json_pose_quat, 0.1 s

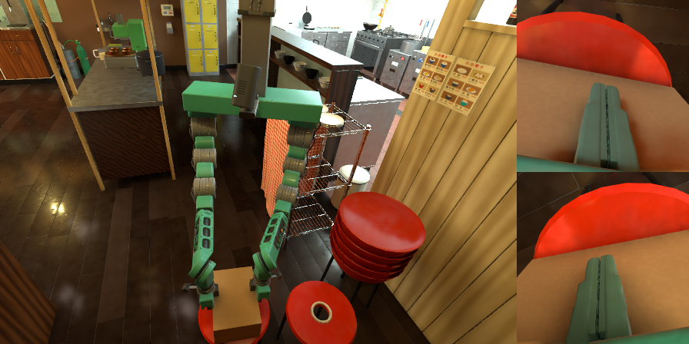R 625 -77 525, 9 9 -99, -96 -26 -11, 0. L 572 115 525, 12 -3 -99, 96 27 11, 0. Base. Camera 1119 107 1605, -80 -4 -60, -10 99 6
{"right": {"position": [0.625, -0.077, 0.525], "rotation": [0.060, -0.795, 0.604, -0.008], "gripper": 0.000}, "left": {"position": [0.572, 0.115, 0.525], "rotation": [0.057, 0.604, 0.795, 0.025], "gripper": 0.000}, "base": [0.000, 0.000, 0.000]}

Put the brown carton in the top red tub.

{"right": {"position": [0.624, -0.073, 0.532], "rotation": [0.062, -0.795, 0.603, -0.003]}, "left": {"position": [0.573, 0.111, 0.533], "rotation": [0.060, 0.605, 0.794, 0.022]}}
